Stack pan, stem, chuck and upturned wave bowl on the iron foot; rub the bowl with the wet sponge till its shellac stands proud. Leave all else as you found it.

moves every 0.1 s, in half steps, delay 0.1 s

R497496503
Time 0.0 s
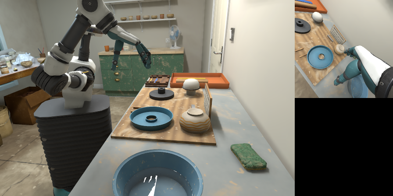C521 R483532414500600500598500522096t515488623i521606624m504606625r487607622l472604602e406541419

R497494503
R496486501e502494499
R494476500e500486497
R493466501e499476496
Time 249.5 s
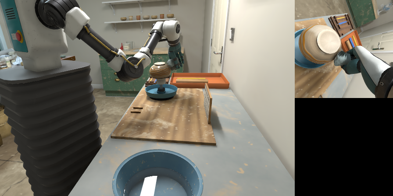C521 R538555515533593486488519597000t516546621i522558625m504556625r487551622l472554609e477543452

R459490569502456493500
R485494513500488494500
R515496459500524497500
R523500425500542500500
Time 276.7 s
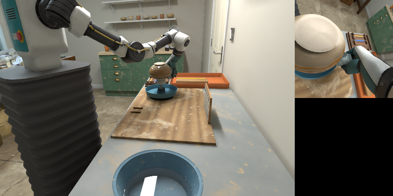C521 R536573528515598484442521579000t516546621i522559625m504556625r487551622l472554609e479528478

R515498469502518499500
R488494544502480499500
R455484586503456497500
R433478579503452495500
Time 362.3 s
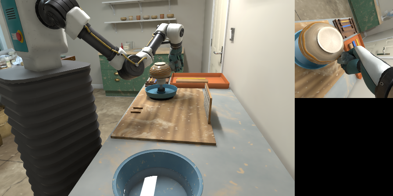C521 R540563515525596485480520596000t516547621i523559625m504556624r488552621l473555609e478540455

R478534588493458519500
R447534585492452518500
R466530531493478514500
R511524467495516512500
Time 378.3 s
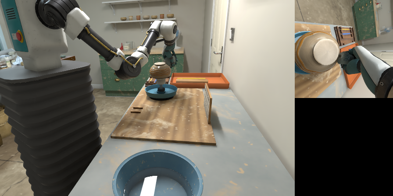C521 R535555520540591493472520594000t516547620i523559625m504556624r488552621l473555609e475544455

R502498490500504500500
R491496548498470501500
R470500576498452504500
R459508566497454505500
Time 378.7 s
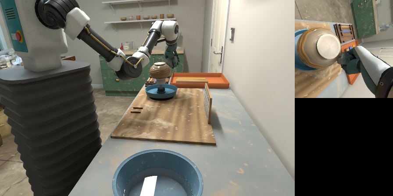C521 R535555523540592496465519592000t516547620i523559625m504556624r488552621l473555609e475543457

R490508516497486505500
R530504464498522504500
R538500428500542500500
R521496429500540497500
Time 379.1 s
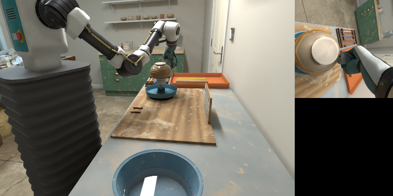C521 R535557524536593495462520590000t516547620i523559625m504556624r488552621l473555609e476541462

R497490484502508496500
R478482548503472495500
R456486572503452492500
R449492554503456492500
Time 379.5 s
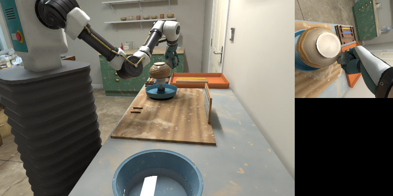C521 R535555524539592497461519590000t516547620i523559625m504556624r488552621l473555609e476542458

R481494508502488496500
R521494463502524499500
R536498435501542502500
R528504437498540504500
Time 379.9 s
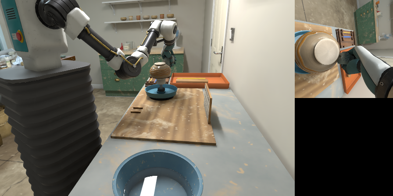C521 R534555524542591499461519590000t516547620i523559625m504556624r488552621l473555609e474543459

R512506492497508505500
R495508552495472510500
R470516581492452512500
R458526570490456513500
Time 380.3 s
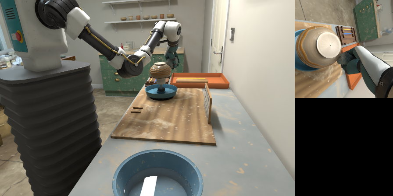C521 R534558527535594497453520586000t516547620i523559625m504556624r488552621l473555609e476540465

R497538518490490516500
R543544461489524518500
R552546419490544519500
R531544413492542518500
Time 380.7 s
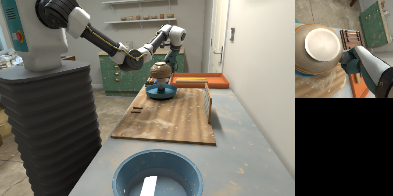C521 R538568523521597488458520588000t516547620i523559625m504556624r488553621l473555609e479536465

R503532476492510515500
R480518551493474511500
R451506584495454507500
R438500566495456504500
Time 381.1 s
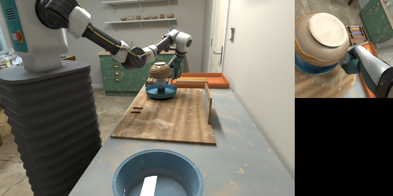C521 R537573525513598484451520585000t516547620i523559625m504556624r488553621l473555609e480534469

R479500510498488501500
R532500454500526500500
R546500418500544500500
R529498420500542500500
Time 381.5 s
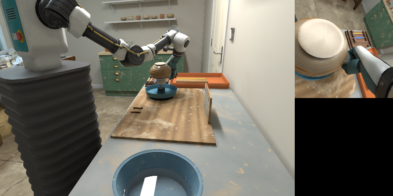C521 R537574522511598482454521586000t516547620i523559625m504556624r488553621l473555609e480533469

R503496485502508499500
R483492554503474497500
R456484587503454495500
R445478571502456493500
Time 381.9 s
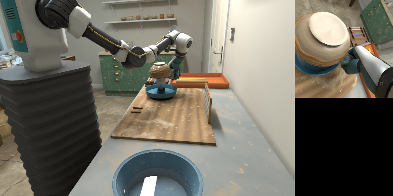C521 R536574525513598484450520584000t516547620i523559625m504556624r488553621l473555609e480533470

R486480515503490492500
R537480457508526491500
R553482418509544489500
R536476419508540488500
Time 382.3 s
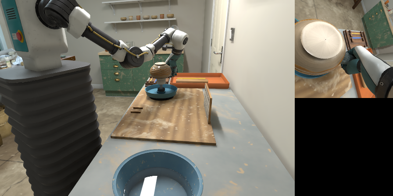C521 R538570523520597487455521587000t516547620i523559625m504556624r488553621l473555609e479536466

R502464487508508488500
R474456559507474486500
R447454585507456486500
R435462566508458488500
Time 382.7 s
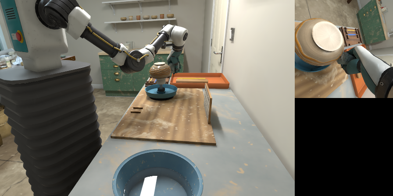C521 R535562529529595495449520583000t516547620i523559625m504556624r488553621l473555609e477537469

R452476530506472492500
R475490508503486497500
R492498497
R496498498
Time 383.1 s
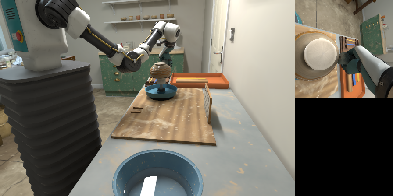C521 R529560533533594502439520576000t516547620i523559625m504556624r488553621l473555609e474539470

hold
hold
hold
hold
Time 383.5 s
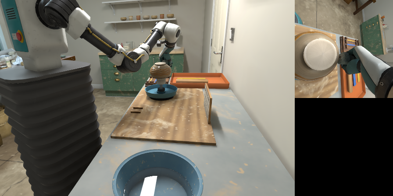C521 R529560533533595502439520576000t516547620i523559625m504556624r488553621l473555609e474539471

hold
hold
hold
R498496501
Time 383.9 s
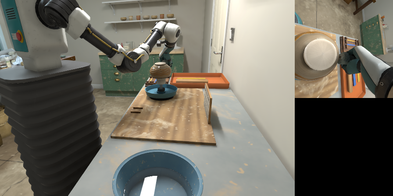C521 R529560533533595502439520577000t516547620i523559625m504556624r488553621l473555609e474539471

hold
hold
R496496498
hold
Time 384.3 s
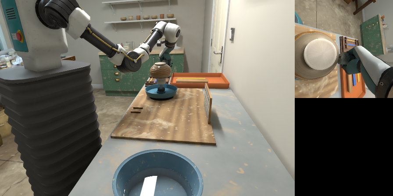C521 R529560534533595502439520577000t516547620i523559625m504556624r488553621l473555609e474538471

R508490485502508496500
R529480460505524490500
R538478436508538488500
R529482423507544489500
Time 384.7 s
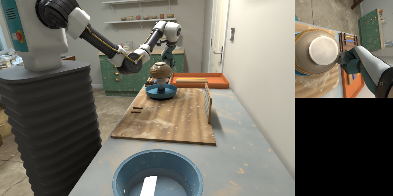C521 R533557528537593500449520583000t516547620i523559625m504556624r488553621l473555609e475539466

R505484454506524492500
R482482516505486493500
R463486558503460495500
R447494564502450496500
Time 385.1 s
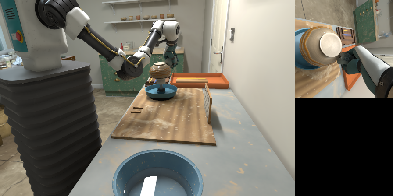C521 R534554524542591502455519587000t516547620i523559625m504556624r488553621l473555609e476542456

R465502533499470498500
R509500489498508501500
R542502454498536504500m501493497
R545506433497546505500
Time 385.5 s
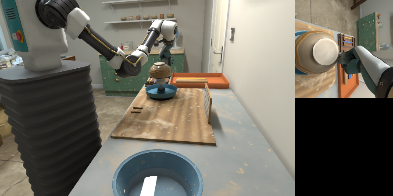C521 R532555528542591505447519583000t516547620i523559625m504556624r488553621l473555609e474542462

R524506461497526505500
R498502523497488505500
R468496564498460501500
R441496566499450498500
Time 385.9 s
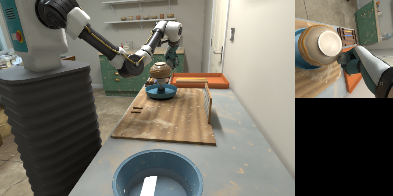C521 R536557525538593501452519586000t516547620i523559625m504557624r488553621l473555609e477541458

R455494531502472496500
R504490483505510496500
R537488445505536496500
R535490428503546495500
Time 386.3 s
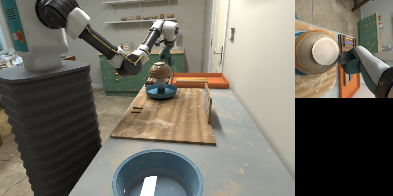C521 R532556528540592505445520581000t516547620i523559625m504557624r488553621l473555609e475541464

R513490457503526495500
R489490518502488496500
R466494558500460500500
R447502564498450501500
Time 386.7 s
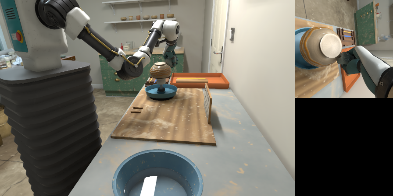C521 R534554524543590504452519585000t516547620i523559625m504557624r488553621l473555609e476542456

R466508534495470504500
R518510493495510507500
R554514456493538511500
R559526431490546513500
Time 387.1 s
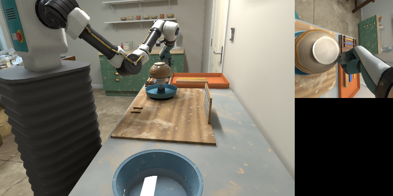C521 R534557527537593503446519582000t516547620i523559625m504557624r488553621l473555609e477540462

R537534457489528515500
R505536525489492515500
R473536573487464516500
R437534577487452516500
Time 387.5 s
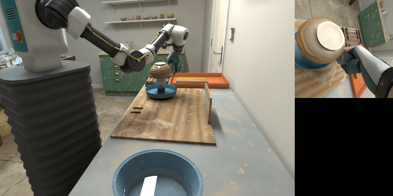C521 R538565525527596494448520583000t516547620i523559625m504557624r488553621l473555609e479537464

R440532544488466513500
R494526490491500511500
R543518442494532508500
R550514417495546507500
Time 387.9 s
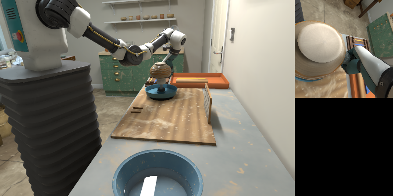C521 R532572531519598489436521574000t516547620i523559625m504557624r488553621l473555609e476532477

R526510438497532505500
R495504504498498501500
R465496564500466500500
R437490577500452500500
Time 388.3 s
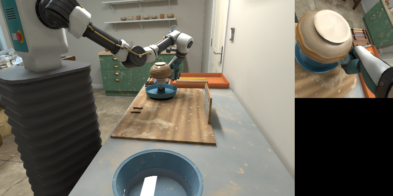C521 R535575526515598485441520578000t516547620i523559625m504557624r488553621l473555609e479530475

R445488547499464498500
R499492493500500497500
R545494448503532497500
R554492422505546496500
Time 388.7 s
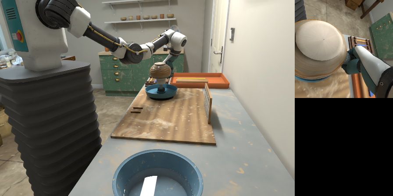C521 R532573530517598486435521573000t516547620i523559625m504557624r488553621l473555609e477530479

R533488443506534495500
R499482511506498492500
R468474567507466489500
R437466583508452488500
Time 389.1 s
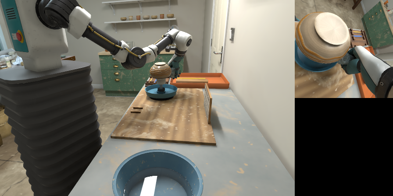C521 R537571525519597489444520581000t516547620i523559625m504557624r488553621l473555609e480534469

R444464551509466489500
R498464494509502489500
R547464447509532489500
R553468423511542488500
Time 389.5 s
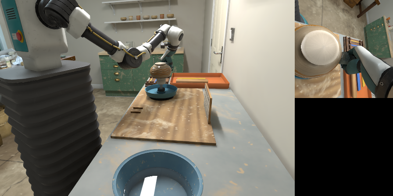C521 R534564530530595497440521577000t516547620i523559625m504557624r488553621l473555609e477535470

R532474430509536489500
R507484459505522493500
R495492485
R496496498500504500500
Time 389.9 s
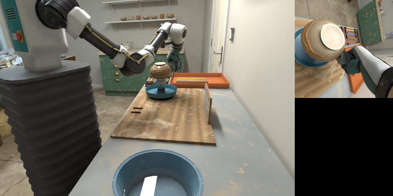C521 R539560520534594496455520587000t516547620i523559625m504557624r488553621l473555609e479539459

hold
hold
hold
hold
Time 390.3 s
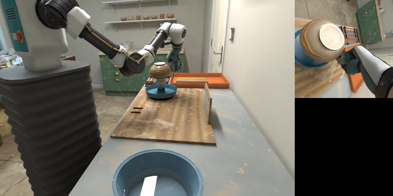C521 R539560520533594495456520588000t516547620i523559625m504557624r488553621l473555609e479539458

R496496498
R486490512502492496500
R467476544506470492500
R447468567509454489500
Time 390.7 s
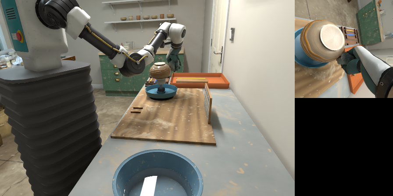C521 R538560522535594498453520586000t516547620i523559625m504557624r488553621l473555609e479539458

R430474557508450491500
R441486529506464492500
R491488489505500493500
R533490459505530496500
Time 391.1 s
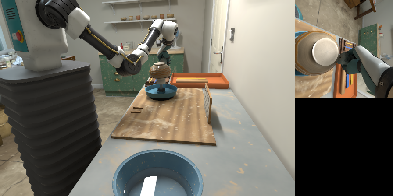C521 R528555531541591513433520572000t516547620i523559625m504557624r488553621l473555609e474541464

R546494440503544497500
R528500455500532500500
R499498508498496501500
R469496553497464503500
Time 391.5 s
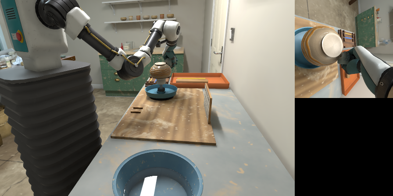C521 R534555524542590506447519583000t516547620i523559625m504557624r488553621l473555609e477541457

R443502562495450504500
R453508540495464504500
R506506500497502503500
R548502464498532501500
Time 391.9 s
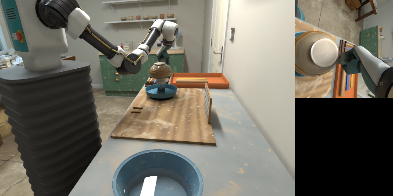C521 R527557534538592513429520568000t516547620i523559625m504557624r488553621l473555609e474540467

R554498438500544500500
R530496448502532499500
R491488502505496496500
R457482548506466495500
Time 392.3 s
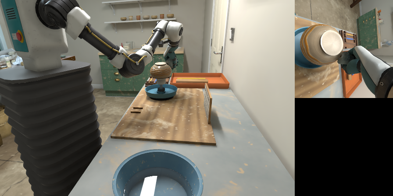C521 R536557523540592504447519582000t516547620i523559625m504557624r488553621l473555609e478540458

R432486553505452493500
R445492528503464495500
R495496494502500499500
R541496465500532500500
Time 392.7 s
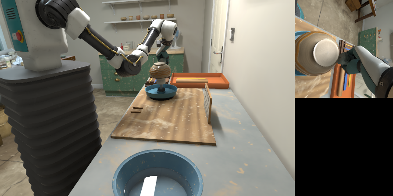C521 R527555532541590516430519568000t516547620i523559625m504557624r488553621l473555609e475541463

R553500444498546501500
R535506457497532503500
R505506512495498507500
R473510557492466509500
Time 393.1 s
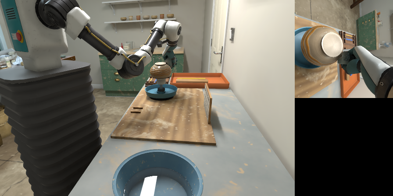C521 R535556524541591506445519582000t516547620i523559625m504557624r488553621l473555609e477541457

R442518571489452509500
R452530546486464512500
R511540507485500513500
R561546464483532514500
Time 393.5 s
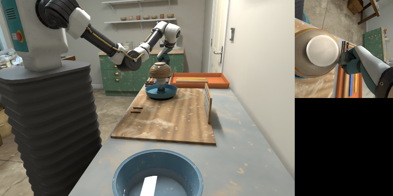C521 R527562536531595507425520563000t516547620i523559625m504557624r488553621l473555609e474537472

R566546430485546516500
R539538438488534513500
R497526500489498509500
R456516553491466508500
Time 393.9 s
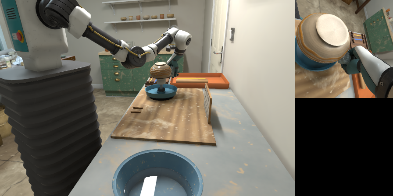C521 R537572525520598490437520575000t516547620i523559625m504557624r488553621l473555609e480532473

R424504565494452505500
R436500536494466502500
R498500491497502500500
R550500454500532500500
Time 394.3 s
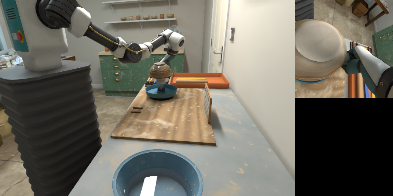C521 R526574535519598491421521558000t515547620i523559625m504557624r488553621l473555609e475530482

R562500428501544502500
R537498448501532502500
R498494507502498499500
R459490559502468496500
